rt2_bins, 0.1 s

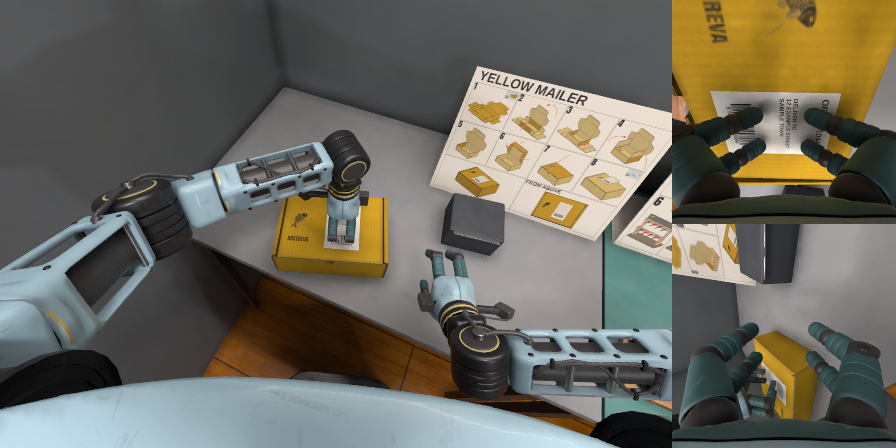R 358 -165 921, 79 1 -61, -61 -1 -79, 51, tips 19 -34 131, 19 33 131, -19 33 131, -19 -33 131. L 473 27 873, 1 0 -100, 100 2 1, 35, tips 19 25 110, 19 -26 111, -19 -26 111, -19 25 110. Base. Head 6 59. Camera 117 6 1469, 51 5 -86, 10 -99 0

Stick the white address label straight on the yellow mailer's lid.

0 128 128 128 128 128 128 139 128 128 128 128 128 128 128 128 128 128 128 128 128 131 137 128 128 128 167 128 128 128 128 128 128 128 128 128 128 128 128 128 128 128 128 128
